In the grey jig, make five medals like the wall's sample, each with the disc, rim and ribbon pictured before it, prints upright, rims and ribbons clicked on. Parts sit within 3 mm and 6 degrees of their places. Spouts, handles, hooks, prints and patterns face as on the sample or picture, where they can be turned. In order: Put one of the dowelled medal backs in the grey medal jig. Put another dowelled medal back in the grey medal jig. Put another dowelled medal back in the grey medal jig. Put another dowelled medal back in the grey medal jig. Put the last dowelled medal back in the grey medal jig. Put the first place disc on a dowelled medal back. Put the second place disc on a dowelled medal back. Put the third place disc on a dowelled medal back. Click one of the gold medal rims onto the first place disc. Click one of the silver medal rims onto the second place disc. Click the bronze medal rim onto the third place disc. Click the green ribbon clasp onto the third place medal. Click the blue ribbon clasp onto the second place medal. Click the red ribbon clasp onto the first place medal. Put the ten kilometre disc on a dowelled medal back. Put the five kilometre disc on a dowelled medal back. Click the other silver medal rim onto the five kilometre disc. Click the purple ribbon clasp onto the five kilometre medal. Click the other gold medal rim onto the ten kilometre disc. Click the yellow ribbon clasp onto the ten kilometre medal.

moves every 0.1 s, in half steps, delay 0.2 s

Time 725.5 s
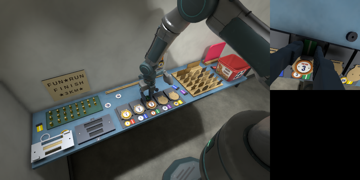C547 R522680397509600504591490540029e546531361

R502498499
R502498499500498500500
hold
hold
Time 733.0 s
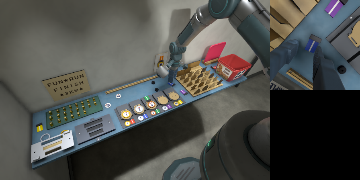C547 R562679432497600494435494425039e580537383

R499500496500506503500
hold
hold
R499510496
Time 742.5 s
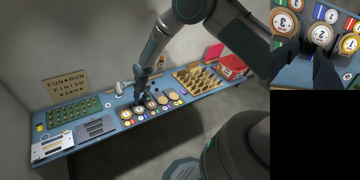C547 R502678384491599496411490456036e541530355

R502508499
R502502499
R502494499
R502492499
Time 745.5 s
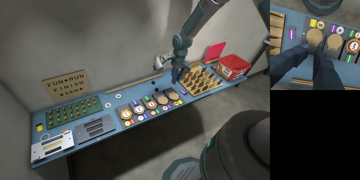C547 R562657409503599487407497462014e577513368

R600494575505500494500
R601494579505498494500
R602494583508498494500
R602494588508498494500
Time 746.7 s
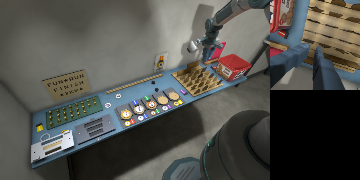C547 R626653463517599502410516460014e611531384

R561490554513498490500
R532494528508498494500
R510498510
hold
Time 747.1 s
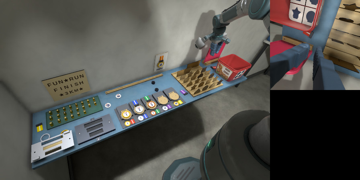C547 R642651477523597510411525461014e619542387

hold
hold
hold
hold
R499496496
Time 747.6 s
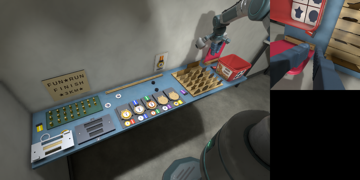C547 R643652478523597511412526461014e619543388

R496494495
hold
hold
hold
R506504495
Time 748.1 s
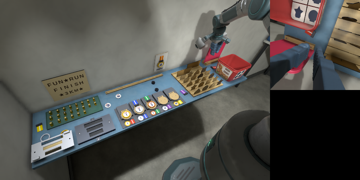C547 R643651478523597511412526461014e619542388

R512512496
R520524500
R525532503
R529544505500498500500
R533552507
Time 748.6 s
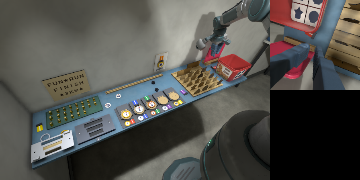C547 R645654478523597511412526461014e620545388

R534556509
R534558512
R530556510502498499500
R527554509
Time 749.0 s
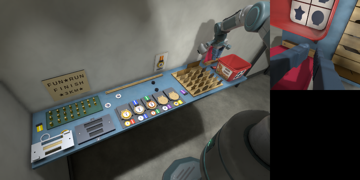C547 R651665480523597511412525460014e624556390

R520546507
R511540504500500500500
R504528502
R500518500
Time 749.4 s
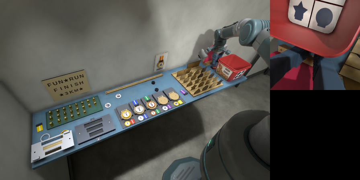C547 R657676483523597511412526459014e627572391

R499506498
hold
hold
hold
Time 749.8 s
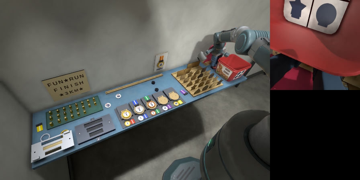C547 R658681484523597511412526459014e627581390

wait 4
R498500494
R497504492
R497508492500498500500
R498508494
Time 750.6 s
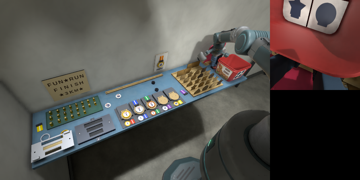C547 R657682483523597511412526459014e627581390

hold
R497506492
R490506490
R482506486500500503500
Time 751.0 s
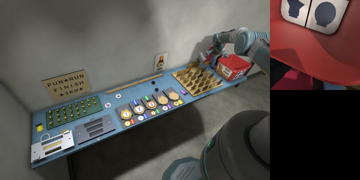C547 R657683483523597511413526458014e627582390

R475506481500498503500
R475506481500496503500
R473506481497494502500
R472506483497492502500
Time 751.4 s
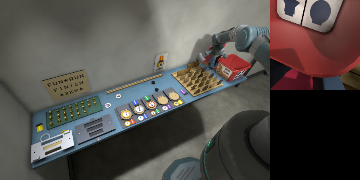C547 R654683482522597512413525458014e626577391

R472506486497488502500
R472506486500486503500
R470506487498484504500
R469506489497482502500
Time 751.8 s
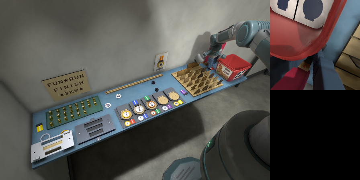C547 R649683480520597512416523452014e624572391

R468506492497478502500
R470506490498476501500
R481506492500484503500
hold
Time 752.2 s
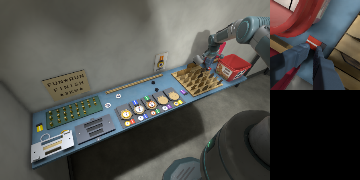C547 R643683479517598513423521440014e622568392

hold
hold
R498498494
R498488494
R498474494
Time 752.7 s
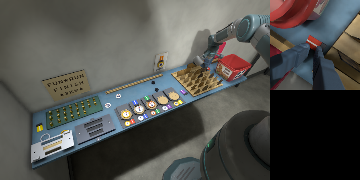C547 R641683479515598514425521437014e622566392

R499464496
R499472496
hold
hold
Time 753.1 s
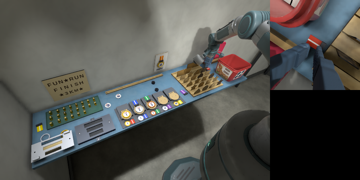C547 R641679478515598514425520437014e622562391

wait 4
R499496498
hold
hold
hold
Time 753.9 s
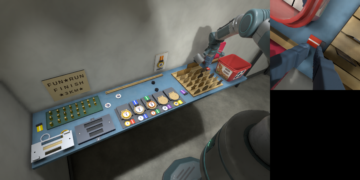C547 R641678478515598514425520437014e622561391

R498470494499496498524
R496444491499492498500
R491430489496484498500
R491444484493476498500
R492464483489466496500
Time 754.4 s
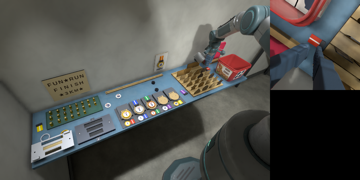C547 R640673478516598514427521435016e621556391

R494482482488460494500
R495492481488456494500
R497494482488452494500
R499494483485448494500
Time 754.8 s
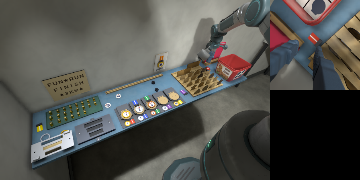C547 R639666475516598511444518419038e620549389

R502494486485446494500
R506494488485446494500
R511494491485446494500
R515496493485448494500
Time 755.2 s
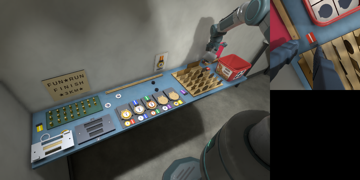C547 R639665472517598507477511403038e620548389

R518502497487450493500
R517512499487452493500
R516522501488458494500
R516534501491464494500
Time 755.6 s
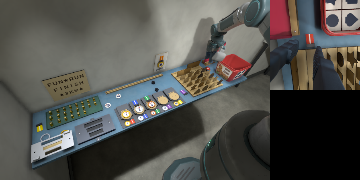C547 R642665472519598503514501401038e620550390

R517540502494470495500
R514544502495480496500
R511540504497488500500
R507530502
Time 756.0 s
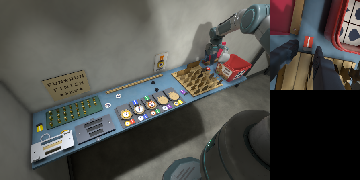C547 R645672472522597502540492409038e621558391

R504518499
R502506499502500499500
R500500497
hold
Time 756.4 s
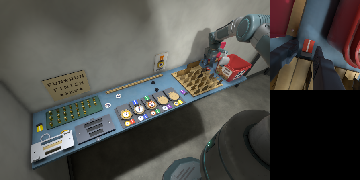C547 R646679473522597501545491411038e622566392

hold
hold
R499506496
R499516496
R499522496
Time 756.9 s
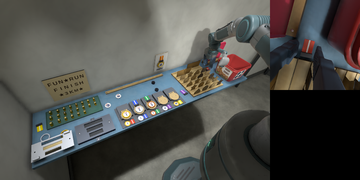C547 R647679473523597501545491411038e622566392

R500518497
hold
hold
hold
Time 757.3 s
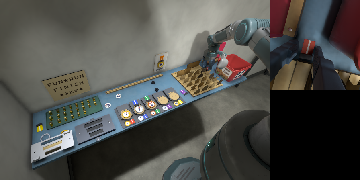C547 R646683473523597501545491411038e622570392

hold
R499498496500498500484
hold
hold
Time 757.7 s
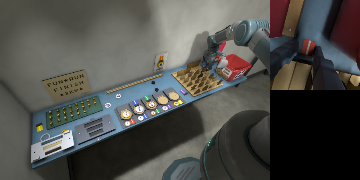C547 R647684473523597502545491411038e622571392

hold
hold
hold
R500486497
R500478497500500500504
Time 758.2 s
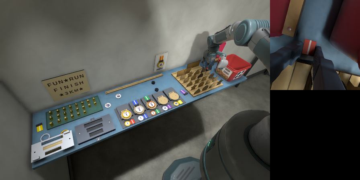C547 R646684473523597502545491411029e622570392

R499470498
R500468497
R500454497
R499440496
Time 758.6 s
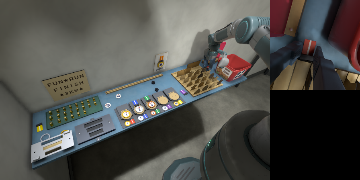C547 R646680473523597502545491411029e622566392

R491424492498500501500
R477422483496496501500
R445426461490490500500
R413434436486484501500
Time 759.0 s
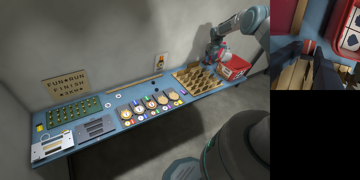C547 R646669472522597501546491412029e621558391

R389446411483478501500
R379460398480474500500
R380478393480472500500
R385490392480472500500
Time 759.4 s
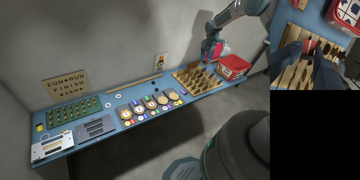C547 R628657459523597496556483419029e613538387

R393494393483472501500
R397492395484472499500
R402492399487470500500
R406492403488470501500
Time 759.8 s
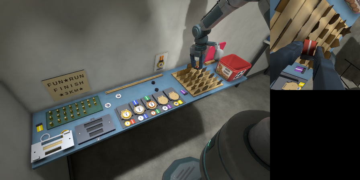C547 R603654435526596488572473437029e596522379

R411492410491470502500
R413492416493472500500
R413494423493470500500
R414494427496470501500
